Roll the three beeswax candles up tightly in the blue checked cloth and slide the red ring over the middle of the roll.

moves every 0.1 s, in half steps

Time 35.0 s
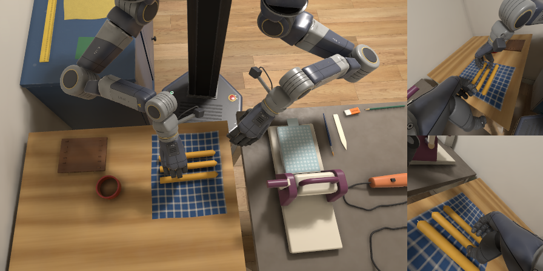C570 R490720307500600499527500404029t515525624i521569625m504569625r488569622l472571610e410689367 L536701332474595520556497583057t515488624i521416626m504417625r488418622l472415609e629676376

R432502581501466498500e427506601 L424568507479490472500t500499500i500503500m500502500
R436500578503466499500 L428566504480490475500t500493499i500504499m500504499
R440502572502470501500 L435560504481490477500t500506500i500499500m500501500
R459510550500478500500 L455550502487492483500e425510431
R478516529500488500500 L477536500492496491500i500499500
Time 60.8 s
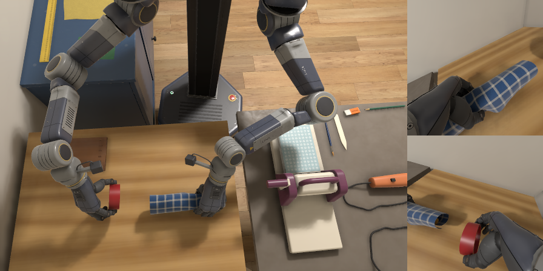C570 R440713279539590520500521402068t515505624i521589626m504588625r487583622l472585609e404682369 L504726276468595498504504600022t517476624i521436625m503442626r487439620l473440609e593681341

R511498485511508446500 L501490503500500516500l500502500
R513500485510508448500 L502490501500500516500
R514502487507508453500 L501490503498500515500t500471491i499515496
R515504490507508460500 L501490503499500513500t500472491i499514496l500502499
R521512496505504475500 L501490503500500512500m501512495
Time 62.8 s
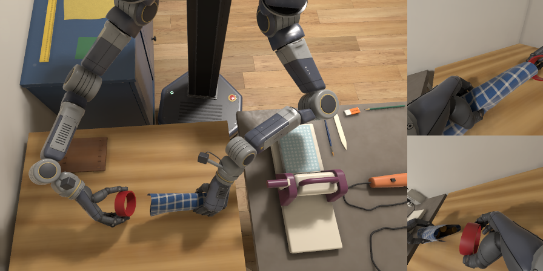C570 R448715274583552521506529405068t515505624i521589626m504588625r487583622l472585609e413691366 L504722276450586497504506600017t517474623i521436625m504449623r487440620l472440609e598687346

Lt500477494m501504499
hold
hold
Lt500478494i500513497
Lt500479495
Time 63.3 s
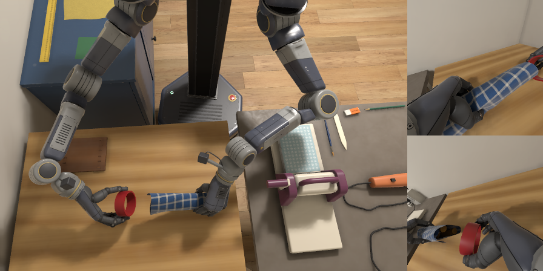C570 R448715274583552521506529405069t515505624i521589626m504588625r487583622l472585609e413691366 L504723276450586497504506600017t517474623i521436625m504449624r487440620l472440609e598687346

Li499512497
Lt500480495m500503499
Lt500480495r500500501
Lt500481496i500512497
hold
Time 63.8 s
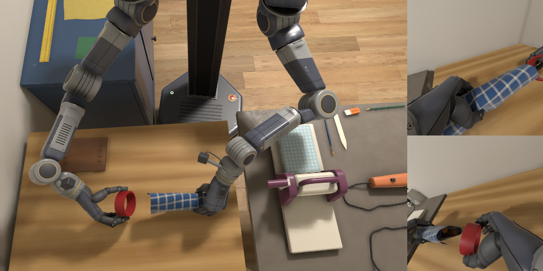C570 R448715274583552521506529405069t515505624i521589626m504588625r487583622l472585609e413691366 L504723276450586497504506600018t516475624i520435625m504448624r487440621l472441609e598687346

Lr500501500
Lt501481495
Lt501482495i500511497r500501500
Lt501482496r500501500
Lt501481495i499512497
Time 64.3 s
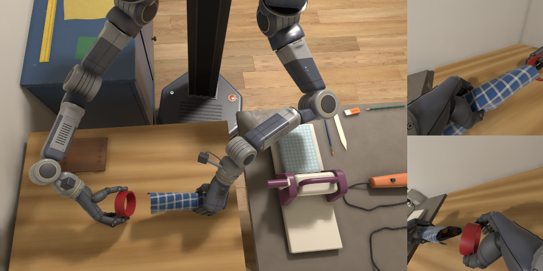C570 R448715274583552521506529405069t515505624i521589626m504588625r487583622l472585609e413691366 L504723276450586497504506600018t516475624i521435625m504449624r487441621l472440609e598687346

Lt501479495i499513497m500504498r500502500
Lt501480495i499512497
hold
Lm500503499r500501500
L501498503500500496500t501482496i500512497r500501500
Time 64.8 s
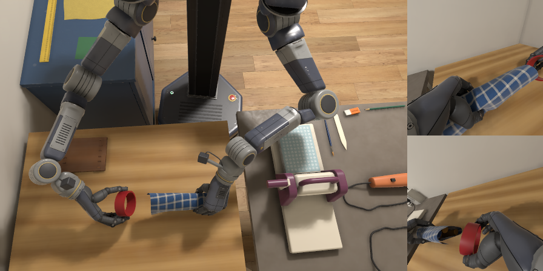C570 R448715274583552521506529405069t515505624i521589626m504588625r487583622l472585609e413691366 L504723276450586497504506600018t516475624i521435625m504449624r487443621l472441609e598687346

L499500502501500482500
L498502503500500472500r500501500e475468472
L500502504498498471500t500483496i500511497
L501502503498498471500r500501500
L501502503499500469500t500484496m501502499e463466472
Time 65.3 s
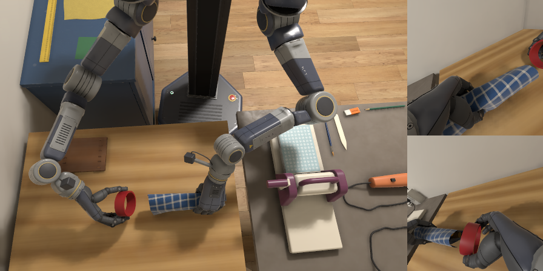C570 R448715274583552521506529405069t515505624i521589626m504588625r487583622l472585609e413691366 L504724276468595496504505600018t516475624i521435625m504449624r487444621l472441609e592680340

L501502503499500469500t500483496r500501500
L501504503499500469500m501503499
L500504504498500471500t501481495i499512497r500501500
L501502503498498471500t501480495r500501500
L501502503499498478500l501501500e462480485
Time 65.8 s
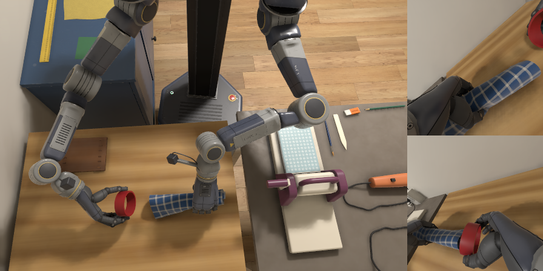C570 R448715274583552521506529405069t515505624i521589626m504588625r487583622l472585609e413691366 L505726277499600495505505600017t517475624i521436625m505448625r487445621l472440609e581673334

L501500503499500490500r500502500
hold
Lt500481495
Lr500501500
L502500501t499482496i500510497l501502500
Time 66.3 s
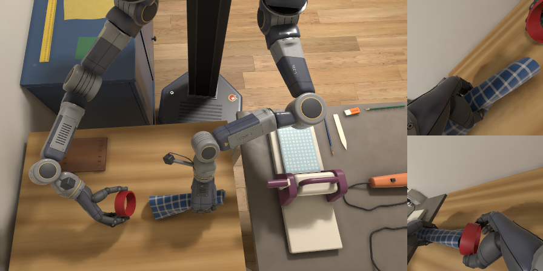C570 R448715274583552521506529405069t515505624i521589626m504588625r487583622l472585609e413691366 L505726277503600494505506600017t517475624i521436625m505448625r487447621l472439609e580671333

Lt499487498i500506499m500498500r500496500l500498500
L501502503501500498500t498496500i500498500m499488501r500492500l500492500
L501506505t498502500i500493500m499482500r500482500l501489500
L501508505t499503500i500494500l501491499
L502508504t499503500i500495500m500491500l501493499
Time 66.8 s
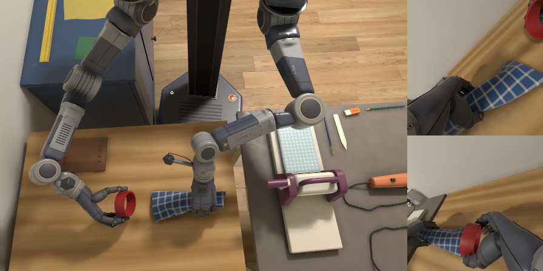C570 R448715274583552521506529405069t515505624i521589626m504588625r487583622l472585609e413691366 L505727277504600495505505600032t515478624i521429625m504433625r487432621l472428610e580672334

L501508503r500496500l500497499
L501510503l500499500
L501510503i500501500m500499500
L501512503
L501510503t501495500m500501500r500505500l500506500
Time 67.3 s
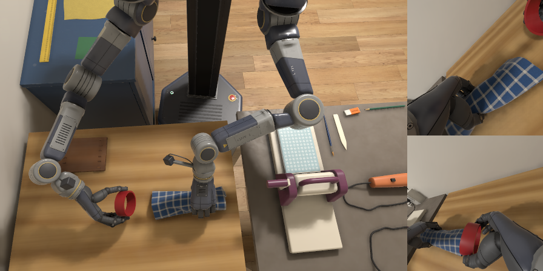C570 R448715274583552521506529405069t515505624i521589626m504588625r487583622l472585609e413691366 L505730277504600495505505600037t515479624i521426625m504429625r487428621l472425609e579673334

L501508503t501491499i500504500m500502500
L501506503t501487498i500506499m500503499
L501504503t501490498m500503499r500502500l500503500
Lt500495499r500502500
L502502501t500499500i500502500
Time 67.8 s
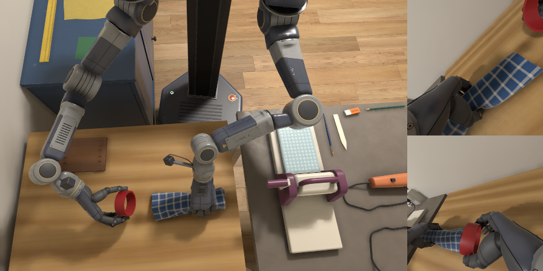C570 R448715274583552521506529405069t515505624i521589626m504588625r487583622l472585609e413691366 L505732278504600495505505600026t516471623i521429625m504432624r487433621l472431609e579674334

Lt500500501i500501500m500500501l500502500
Lt500501501
Lt500501501i500501500r500501500
Lm500501500r500502500l501503500
hold
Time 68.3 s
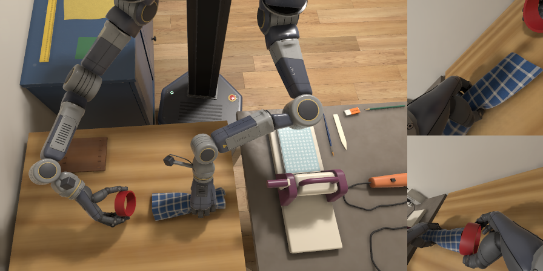C570 R448715274583552521506529405069t515505624i521589626m504588625r487583622l472585609e413691366 L505732277504600495505505600027t516472624i521429625m504432625r487435621l472432609e579674334

hold
hold
Lt500498500i500503500m500501500
Lt500489497i500508498m500504499
L501502503t502477493i500514497m500507498
Lt503469488i499518495m500508497r500501500l500502500
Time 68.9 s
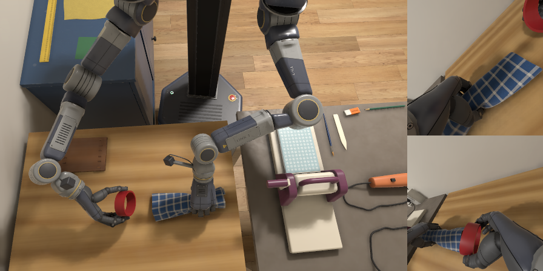C570 R448715274583552521506529405069t515505624i521589626m504588625r487583622l472585609e413691366 L505732277504600495505505600023t516471624i521430625m504435625r487437621l472433609e579674334

hold
hold
Lt502472489
L502500501i500518495m501508497l501503500
L503494502499500509500r500501500
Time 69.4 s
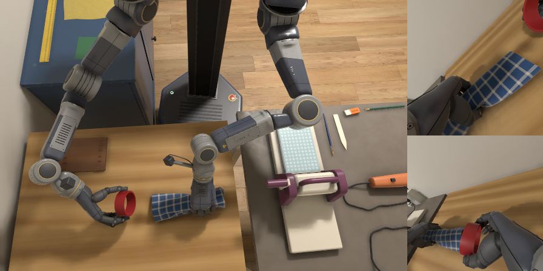C570 R448715274583552521506529405069t515505624i521589626m504588625r487583622l472585609e413691366 L505732277504600495505505600021t517469623i520430625m503435625r487437621l472433609e579674334

L506486501500500521500
L505478499500500528500t501476491i500516496m501507498e539508513
L503476499501500531500t500484495i501511498m500505499e538510515
L503478499501502531500t499489497i501508499m500503500e536518518
L502484501501502531500m500503499e536522521
